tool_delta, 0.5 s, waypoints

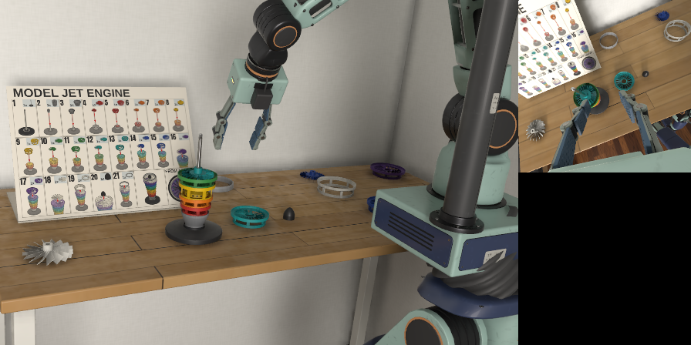R -14 312 1221, -18 86 47, 94 1 34, 66. Base. Camera 1300, 3 30 95, 100 -10 0

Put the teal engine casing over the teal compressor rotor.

R522579648476499538540 B500500500
